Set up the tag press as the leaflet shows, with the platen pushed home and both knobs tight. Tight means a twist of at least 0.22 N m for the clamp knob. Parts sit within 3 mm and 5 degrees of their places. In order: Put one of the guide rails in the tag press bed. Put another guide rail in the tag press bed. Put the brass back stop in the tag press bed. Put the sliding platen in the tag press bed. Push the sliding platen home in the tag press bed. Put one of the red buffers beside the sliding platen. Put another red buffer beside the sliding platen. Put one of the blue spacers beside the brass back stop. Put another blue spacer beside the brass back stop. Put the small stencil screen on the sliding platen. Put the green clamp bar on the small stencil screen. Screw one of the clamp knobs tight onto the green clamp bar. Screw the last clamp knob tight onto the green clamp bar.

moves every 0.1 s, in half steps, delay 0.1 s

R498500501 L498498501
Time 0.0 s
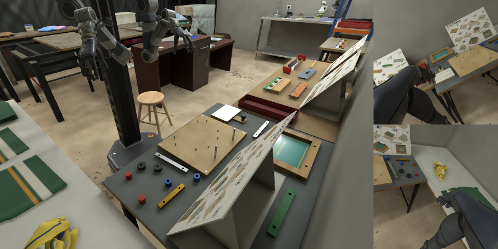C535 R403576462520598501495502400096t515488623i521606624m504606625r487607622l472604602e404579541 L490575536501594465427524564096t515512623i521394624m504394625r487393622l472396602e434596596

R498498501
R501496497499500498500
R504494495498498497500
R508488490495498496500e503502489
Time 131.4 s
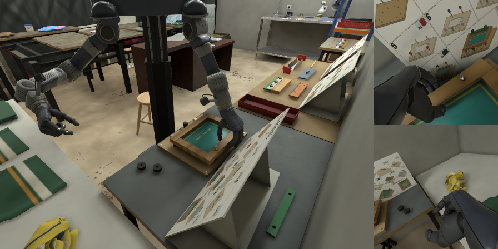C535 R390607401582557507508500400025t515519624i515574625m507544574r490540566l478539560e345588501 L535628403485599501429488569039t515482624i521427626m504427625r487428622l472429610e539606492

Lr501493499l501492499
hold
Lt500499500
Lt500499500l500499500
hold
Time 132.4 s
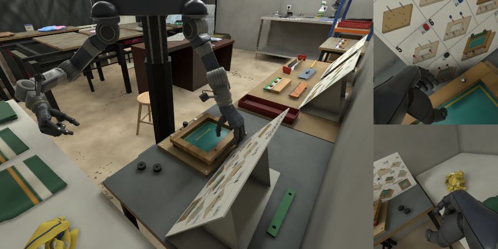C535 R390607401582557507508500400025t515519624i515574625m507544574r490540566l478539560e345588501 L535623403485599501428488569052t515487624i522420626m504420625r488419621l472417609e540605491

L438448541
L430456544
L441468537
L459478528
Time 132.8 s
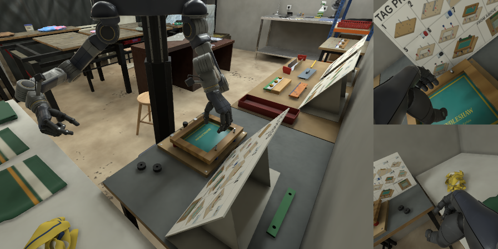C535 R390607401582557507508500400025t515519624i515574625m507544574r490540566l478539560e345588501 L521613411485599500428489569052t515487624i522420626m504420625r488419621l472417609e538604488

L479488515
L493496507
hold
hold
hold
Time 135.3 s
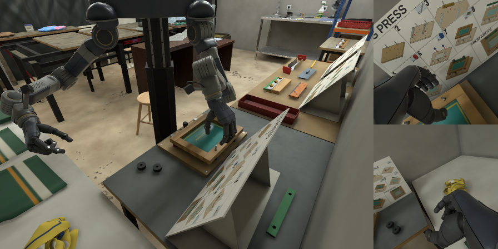C535 R395607376582557506508500400025t515519624i515574625m507544574r490540566l478539560e350588476 L522611389485599501429488569052t515487624i521420626m504420625r488419621l472417609e542604462

Lt500514501i497484501m501523483r500522490l502515499
Lt500521499i495482499m502532464r501536471l505535487
Lt500520498i495483497m502525458r502533454l506541465
Li497490497m501514471r502519457l504528455
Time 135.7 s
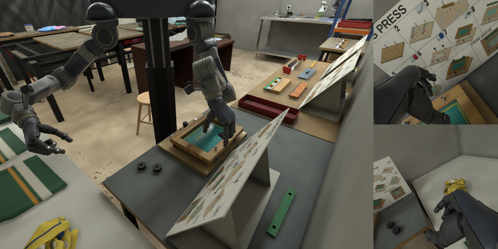C535 R395607376582557506508500400025t515519624i515574625m507544574r490540566l478539560e350588476 L522611389485599501429488569062t515503625i517403626m505449599r489449602l476443603e542604462

Lr501505474l501510465
Lm500502493
hold
Lr500500499l501500498
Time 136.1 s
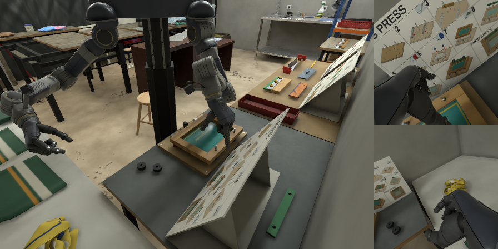C535 R395607376582557506508500400025t515519624i515574625m507544574r490540566l478539560e350588476 L522611389485599501429488569070t515512623i515397625m506457577r490460567l478461561e542604462

L507500515498500501500t500487502i500508501m500500498r500500499
L516502533495500503500t500484502i500512501
L531508556490500506500t500485501i500511500
L544512578486500511500t500490500
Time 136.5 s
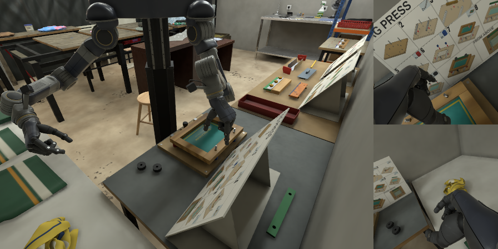C535 R395607376582557506508500400025t515519624i515574625m507544574r490540566l478539560e350588476 L524611393483599498429489569052t515499625i515408627m506457574r490460566l479461560e541606465

L559514583482502513500t500491499i500507499
L574516576479502515500t500489500i500511500
L588518554479500515500t500489500i500512500
L600518525478500514500t500490500i500512500
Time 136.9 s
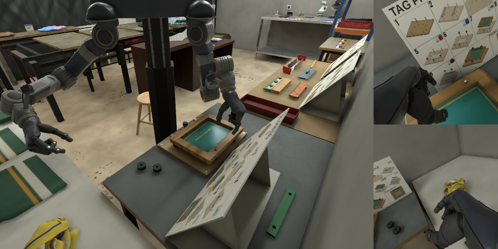C535 R395607376582557506508500400025t515519624i515574625m507544574r490540566l478539560e350588476 L538614409472595484431491571035t515487625i515418626m506457574r490460566l479461560e527616491

L605518498480502513500t500497500i500504500l500499499
L604516477482502513500t501486497i501515497m500500498r500500497l500499498
L602514462482500513500t500498500i500503500m500500501r500500499l500499500
L595512452483500511500t501491498i501511498m500500499l500500499e572486488
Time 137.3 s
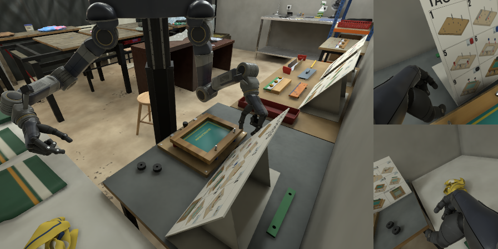C535 R395607376582557506508500400025t515519624i515574625m507544574r490540566l478539560e350588476 L559618407462588471432495573017t515476624i516431624m506457573r490460565l479461559e524617494

L590510444485500510500t499504501i499495501m500500501r500500502l500500501
L587510439488500507500r500500501
L581510433488502507500i499494501
L577508431488502507500
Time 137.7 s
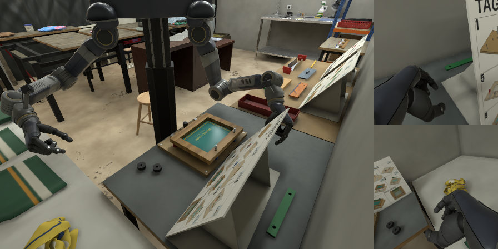C535 R395607376582557506508500400025t515519624i515574625m507544574r490540566l478539560e350589476 L579620394456582463433497574020t515477624i515428625m506457574r490460566l478461559e541613490

L575508427490500506500t500501500
L574508426490500506500
L562524433492500505500
L538550448495500503500
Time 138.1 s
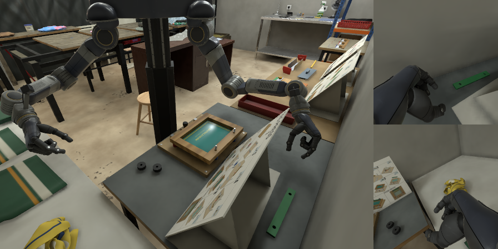C535 R395607376582557506508500400025t515519624i515574625m507544574r490540566l478539560e350588476 L596622378451576457434499575021t515478624i515428625m506457574r490460566l478461559e555604480

L508558460497500502500
L480544461
L462528458
L456516457
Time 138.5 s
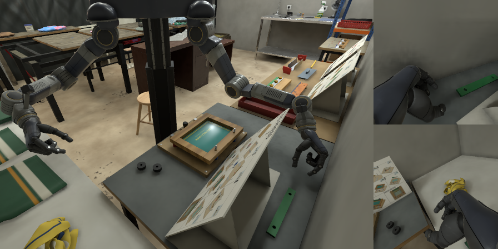C535 R395607376582557506508500400025t515519624i515574625m507544574r490540566l478539560e350589476 L597632368449574456434500575021t515479624i515428625m506457574r490460566l478461559e558600473

L458510456
L460508454e496492479
L463506460
L467506466
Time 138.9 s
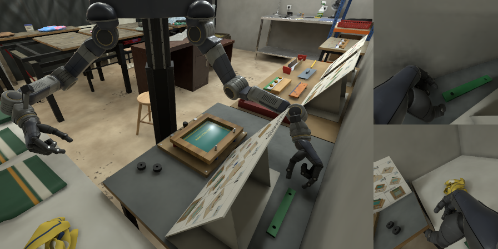C535 R395607376582557506508500400025t515519624i515574625m507544574r490540566l478539560e350588476 L588635359449574456434500575021t515479624i515428625m506457574r490460566l478461559e556599468

L476504477
hold
L498498501
hold
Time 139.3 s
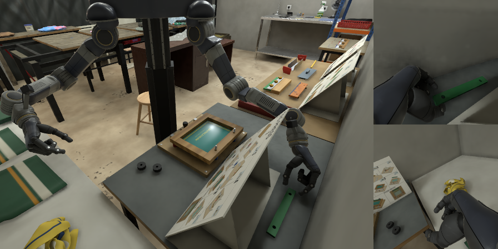C535 R395607376582557506508500400025t515519624i515574625m507544574r490540566l478539560e350588476 L584636354450574456434500575021t515479624i515428625m506457574r490460566l478461559e555599465

hold
L500510504
L500518504
L501520502
L501516502
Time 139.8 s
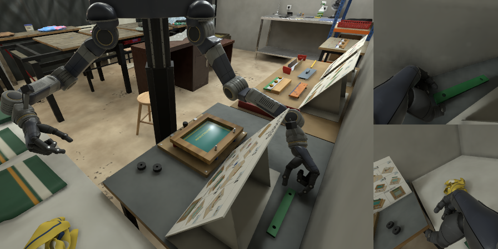C535 R395607376582557506508500400025t515519624i515574625m507544574r490540566l478539560e350588476 L584638355449574456434500575021t515479624i515428625m506457574r490460566l478461559e554599465

hold
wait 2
Lt499496500i500504500
Lt499495500
Li500504500
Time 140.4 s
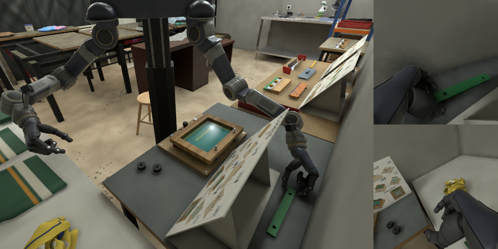C535 R395607376582557506508500400025t515519624i515574625m507544574r490540566l478539560e350588476 L584640355450574456434500575021t516479624i515428625m506457574r490460566l478461559e554599465

Lt499495500i500505500
hold
Lt498496500i499505500
Lt498495500i499505500
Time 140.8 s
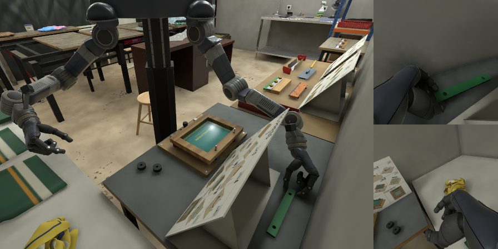C535 R395607376582557506508500400025t515519624i515574625m507544574r490540566l478539560e350588476 L584640354450574455434500575014t517474625i516432626m506457574r490460566l478461559e554599465

Li500506500
Lt499495500i500507500
Lt499498499i500504499
Lt500493498i501508498m500500499r500500499l501500499
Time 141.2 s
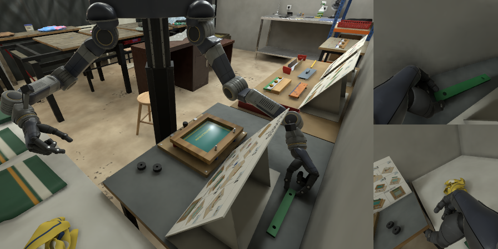C535 R395607376582557506508500400025t515519624i515574625m507544574r490540566l478539560e350588476 L584639354450574455434500575010t516471625i515435627m506457574r490460566l478461559e554599465

Lt500488496i502512496m500500497r500500497l501500497
Lt500486496i502514496
Lm500500497r500500497
Lt500486496i502514495m500500497r500500497l501500498
L498504504502500499500m500500497l501500498
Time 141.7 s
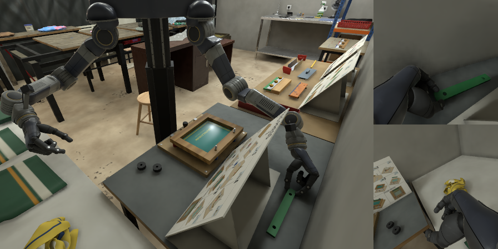C535 R395607376582557506508500400025t515519624i515574625m507544574r490540566l478539560e350588476 L584640354450574455434500575008t516470624i516436626m506457571r490460563l479461557e554599465

Lm500500497r500500497l500500498
Li501514496m500500497r500500497l500500498
hold
L499504503m500500497r500499497l500499498
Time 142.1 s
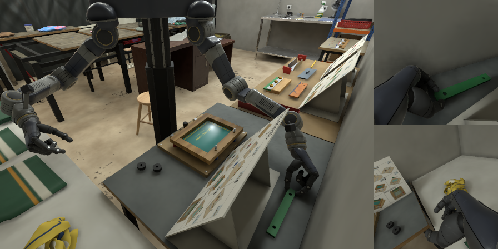C535 R395607376582557506508500400025t515519624i515574625m507544574r490540566l478539560e350588476 L584640354450574455434500575008t517469624i516436625m506456567r490460559l479460554e554599465

hold
hold
L513506518m500499498r500499499l500499499
L528506534
L539506547
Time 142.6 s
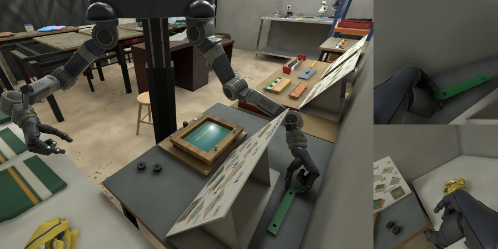C535 R395607376582557506508500400025t515519624i515574625m507544574r490540566l478539560e350588476 L586639356450574455434501575008t516469624i515436626m506456564r490459557l478459552e554599465

L543506551r499498499l500499499
L546506551
L546506551
L546506551
